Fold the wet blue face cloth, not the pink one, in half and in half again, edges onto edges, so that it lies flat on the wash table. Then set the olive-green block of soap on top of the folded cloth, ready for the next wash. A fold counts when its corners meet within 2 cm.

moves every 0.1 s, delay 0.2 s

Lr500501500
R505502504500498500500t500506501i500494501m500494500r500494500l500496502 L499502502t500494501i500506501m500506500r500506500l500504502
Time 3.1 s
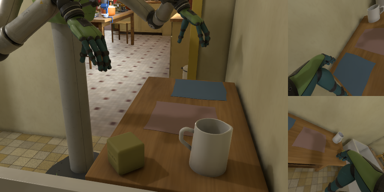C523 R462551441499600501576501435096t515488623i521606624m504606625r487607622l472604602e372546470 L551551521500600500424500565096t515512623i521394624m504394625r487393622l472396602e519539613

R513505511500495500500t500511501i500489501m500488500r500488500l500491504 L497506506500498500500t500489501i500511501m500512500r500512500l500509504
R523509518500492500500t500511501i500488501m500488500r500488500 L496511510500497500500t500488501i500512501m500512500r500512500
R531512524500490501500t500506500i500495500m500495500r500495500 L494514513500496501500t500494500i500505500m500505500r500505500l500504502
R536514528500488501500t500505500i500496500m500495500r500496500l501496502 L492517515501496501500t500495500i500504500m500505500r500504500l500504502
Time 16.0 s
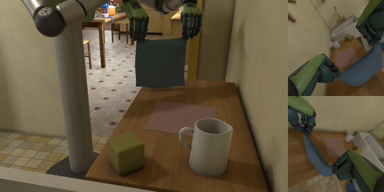C523 R497543504500598517543516411000t517543623i522551626m501550626r488547622l473549609e424521468 L543542508491598483506517598000t513456624i521450625m505449626r488453622l472451610e530520619

R497500505505515501500e507481496 L500499480500516500500
R499500505505514501500e506485498 L499500481500514500500
R499500504504512501500e505490500 L498500484500512500500
R499500503503510501500e504493500 L498500487500510500500
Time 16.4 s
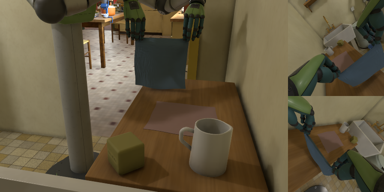C523 R496543507503597524521523405000t517543624i522551626m501551626r488547622l473549609e427512465 L542542499487598486530517594000t513456624i521451625m505449626r488453622l472451610e530519604

R500500502502506500500e502495500 L499500492500506500500
R500500501501502500500
L501500500
hold
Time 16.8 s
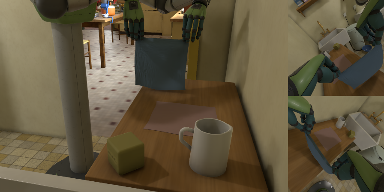C523 R496543508506596526511526404000t517543624i522551626m501551627r488547622l473549609e428509465 L541542496485598488539517591000t512456624i521451625m505448626r488453622l472451610e529517598

hold
hold
hold
hold
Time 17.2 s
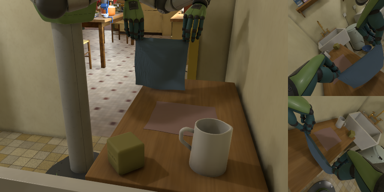C523 R496543508506596526511526404000t517543624i522551626m501551627r488547622l473549609e428509465 L541542496485598488539517591000t512455624i521451625m505448626r488453622l472451610e529517598

hold
hold
hold
hold
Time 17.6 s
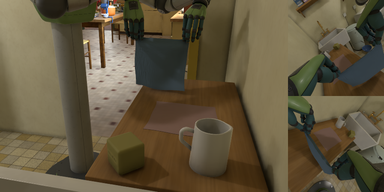C523 R496543508506596526511526404000t517543624i522551626m501551627r488547622l473549609e428509465 L541542496485598488539517591000t512455624i521451625m505448626r488453622l472451610e529517598

hold
hold
hold
hold
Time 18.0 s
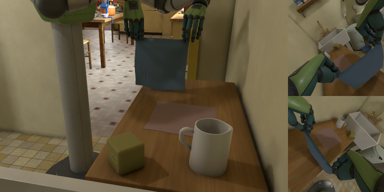C523 R496543508506596526511526404000t517543624i522551626m501551627r488547622l473549609e428509465 L541542496485598488539517591000t512455624i521451625m505448626r488453622l472451610e529517598

hold
hold
hold
hold
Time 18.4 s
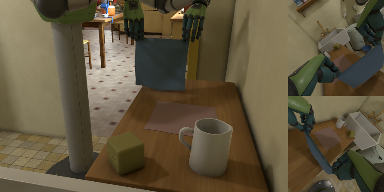C523 R496543508506596526511526404000t517543624i522551626m501551627r488547622l473549609e428509465 L541542496485598488539517591000t512455624i521451625m505448626r488453622l472451610e529517598

hold
hold
hold
hold
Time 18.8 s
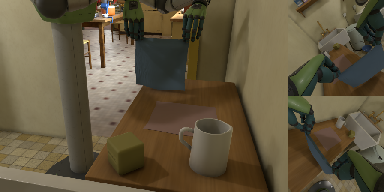C523 R496543508506596526511526404000t517543624i522551626m501551627r488547622l473549609e428509465 L541542496485598488539517591000t512455624i521451625m505448626r488453622l472451610e529517598

hold
hold
hold
hold
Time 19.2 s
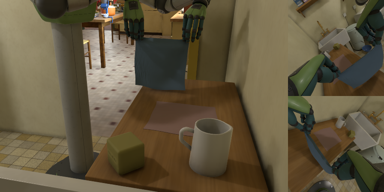C523 R496543508506596526511526404000t517543624i522551626m501551627r488547622l473549609e428509465 L541542496485598488539517591000t512455624i521451625m505448626r488453622l472451610e529517598

hold
R501509508e504498502 L502508507
R504518515e508495505 L503516515
R506525522e512493507 L505523523
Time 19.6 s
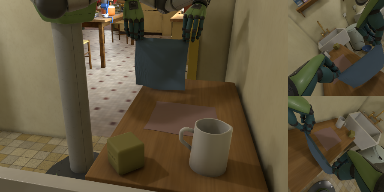C523 R496544509506596526511526404000t517543624i522551626m501551627r488547622l473549609e429509466 L541543497485598488539517591000t512455624i521451625m505448626r488453622l472451610e529518599

R506529526e515494511 L506528527
R506532528e515503515 L506531529500500500500
R506531527e514512518 L506530528
R506531528e513517521 L506531527
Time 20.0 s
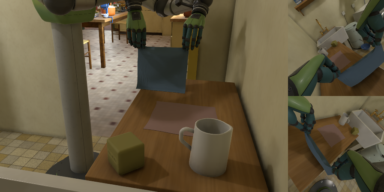C523 R499556520505596526511525404000t517543624i522551626m501551626r488547622l473549609e435508470 L544555508485598488539517591000t512456624i521451625m505448626r488453622l472451610e528524609

R506532529e513518523 L506531528
R506530526e511517522 L506529527
R505528525e510516521 L505528525
R505524522e508513519 L505524522
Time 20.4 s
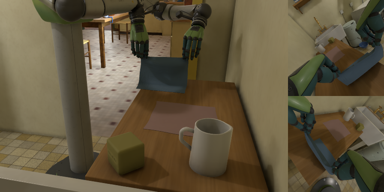C523 R502570531505596526511526404000t517543624i522551626m501551626r488547622l473549609e440515480 L546568519485598488539517591000t512456624i521451625m505448626r488453622l472451610e526529619

R504518517 L504518516
R502511510 L502511509
L501503503
L500500500
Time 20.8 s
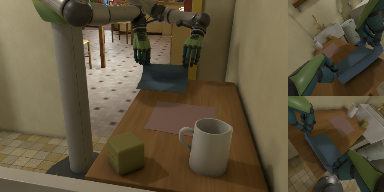C523 R504578539505596526511526404000t517543624i522551626m501551626r488547622l473549609e443519486 L548576527485598488538517591000t512456624i521451625m505448626r488453622l472451610e524531624

hold
hold
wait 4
R499501494 L499501493502500499500
R498502488500501499500 L498502486504500499500
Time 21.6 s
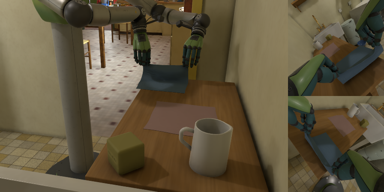C523 R504578539506596526511526404000t517543624i522551626m501551626r488547622l473549609e443519486 L548576527485598488539517591000t512456624i521451625m505448626r488453622l472451610e524531624

R497503482 L497503479507500498500
R496504479501501499500 L496505475509500497500
R496506476501501498500 L495506471510500497500
R496509476500500498500 L495507470510500497500
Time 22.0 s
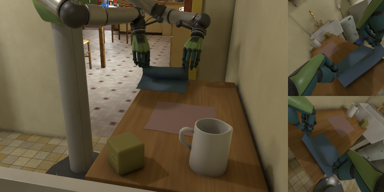C523 R503579532507596527511526404000t517543623i522552626m501551626r488547622l473549609e439520481 L547578519488599497539507592000t512455624i521451625m505448626r488453622l472451610e525530614

R496512477500500498500e486500485 L495510471510500497500
R496515479501501498500e487501487 L495514473510500497500
R497517481500501498500 L495518476510500497500m500514493
R497519484500500498500 L496520479510500497500t507467482
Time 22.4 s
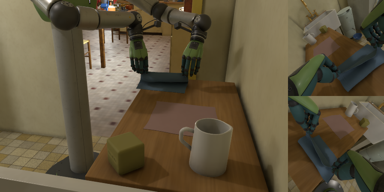C523 R501585522511596527511526404000t517543623i522552626m501551626r488547622l473549609e432520474 L544582507492599513539492592000t512455624i521450625m505448627r488453622l472451610e524527596

R497517489 L497519485508500497500
R498515491500501499500 L497517489507500497500
R499512494500501499500 L498515493505500498500m504512493
R499509495 L499511494503500499500
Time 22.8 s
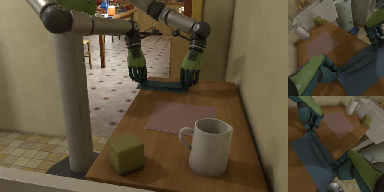C523 R500592516513595527511526404000t517543623i522552626m501550626r488547622l473549609e428523472 L543591500496597526539478590000t512454624i521450626m501449626r488453622l472451610e519525581

R499506498 L500506496502500499500
R498505500500500500500t503531483i496477489
Rt502522489i497484493m503493495r500503500l499503500 Lt506478489i499511495m503509494r500497500l500496500
Rt500504497i499501499m503505499r499506500l499507500 Lt504497497i500499498m502498497r499490501l499491500
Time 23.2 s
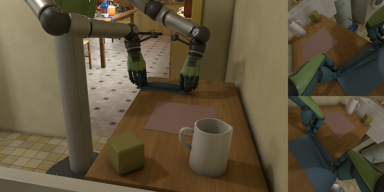C523 R500594515515595527511526404000t517543624i522551626m501551627r488547622l473549609e427524472 L543593499497595530538474589000t512454623i521451625m502448628r488453622l472451610e516524576

Rt498492500i498508499m502510499r500510500l500512500 Lt503512501i500490501m501491500r500484502l499487501
Rt497490501i496510499m501508498l500510500 Lt503515501i500488501m501493498r500490500l500489500
R499501500t498489502i497509499m501505498r500508500l500507500 Lt504516502i500489500m501495497r500495499l501495499
Rt499494501i499505500r500505500l500504500 Lt501507501i500496499m501498498l501497499
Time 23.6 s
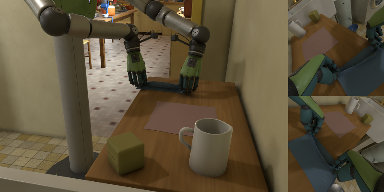C523 R500595515514595527511526404007t516537623i521558625m504560625r487556622l472560609e426525472 L543594498497596529538474589007t514462624i521442626m503440627r487439623l472439610e516524576

Rt500499500i500501500m500501500 Lt500501501m501500500
Rt500498500i501502501m500502501r500505500l500504500 Lt499501500i500498500m500498501r500497500l500496500
R500499499 L500499499
R500498497t500497500i500503500m500503500r500504500l500504500 L499498497t500502500m500497500r500497500l500497500
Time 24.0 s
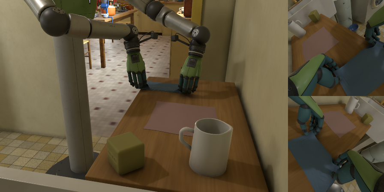C523 R500595515514595527511526404016t515531624i521563625m504563625r487562622l472564609e427525472 L543594499497596529538474589017t515469625i521437625m504438625r487438622l473436609e516524576

R500498496t500496500i500503500m500504500r500504500l500504500 L499497496t500504500i500497500m500496500r500496500l500496500
R499497496t500498500i500501500m500502500r500502500l500502500 L499497496t500503500m500497500l500497500
R498493495t500494500i500506500m500506500r500506500l500506500 L499493495t500508500i500493500m500493500r500492500l500493500
R498487493t500489500i500511500m500511500r500511500l500511500 L498488493t500511500i500489500m500489500r500490500l500489500
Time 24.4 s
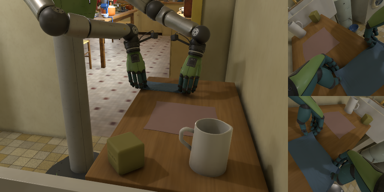C523 R499594514514595527511526404024t515527624i521566626m504566625r487567622l472569609e426524471 L542593497497596529538474589024t515473624i521434625m504433625r487433622l473431609e516523575

R499480492e498487491 L498480492r500490500
R499475494e499484490 L499474493t500506500
R499475497i500502500m500502500 L500475496l500498500
R500478498 L500478499
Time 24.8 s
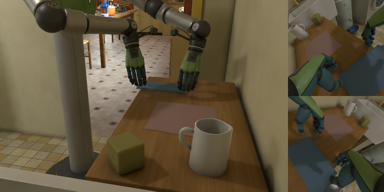C523 R499586511514595527511526404045t515517624i521577626m504577625r487578622l472579609e425519467 L542584494497596529538474589045t515483624i521423625m504423625r487422622l473420609e517520574

R500483499 L500483500
R500487500 L500488500e505493504
L500493500
R500499501
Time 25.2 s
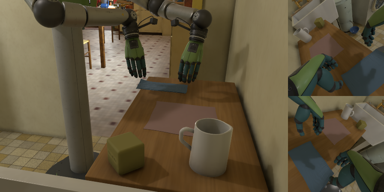C523 R499578510514595527511525404046t515517624i521577626m504577625r487578622l472580609e425516466 L541577494497596529538474589047t515484624i521423625m504422625r487422622l473420609e520517575

R500500501
hold
R500500500500499500500t500498500i500502500m500502500r500502500l501503500 L499500501499499500500
R498501500498495498500t500492500i500508500m500508500r500508500l501508500 L495500506497496499500
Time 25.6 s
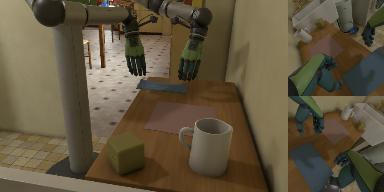C523 R499577510514595527511526404046t515516624i521577626m504577625r487578622l472580609e425516466 L542576494497596529538474589047t515484624i521423625m504422625r487422622l473420609e520517576

R495501500496490495500t500490500i500510500m500510500r500510500l500509500 L491501513494492498500
R494502500494486493500 L487501517492489498500
R494504500493484493500l500502500e489495490 L486500519491488498500
R495506501493484493500e490495491 L485500519490487498500
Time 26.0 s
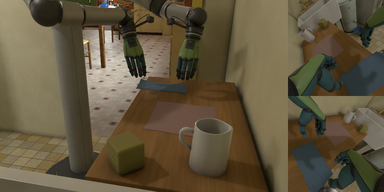C523 R497578510517596524525519405064t514508624i521587626m504587625r487587622l472589609e422515463 L538576498497598521528481594047t515484624i521423625m504422625r487422622l473420609e524523590

R496506500494484493500e489497492 L485500519490487498500
R497507501494484493500e489499493 L484500518491488498500
R497507501494485492500e490499494 L484500518491488498500
R497507501493484492500 L484501519491487498500
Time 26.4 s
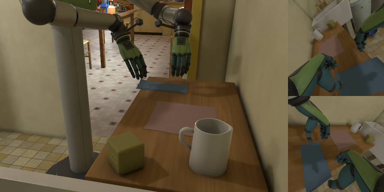C523 R496580510522596519549506413066t515506624i521587626m504588625r487588622l472590609e417514460 L532576506497600506509494599047t515484624i521423625m504422625r487422622l473420609e525529610

R498507501493484493500 L484501519491488498500
R499508501494484493500 L484503518491488498500
R499508501494484493500 L483504517490487498500
R499508501493484492500e490499495 L482505516490487498500
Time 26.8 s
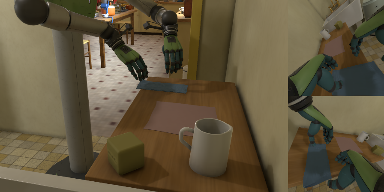C523 R495583511528595515568491428066t515506624i521587626m504588625r487588622l472590609e413514458 L525577514501600492490508599047t515484624i521423625m504422625r487422622l473420609e522534627

R499507501493485492500 L482506514491488498500
R499508501494484493500 L481508514491488498500
R499508501494484493500 L481508512491488498500
R500508500493484492500e490501496 L481509511491487498500
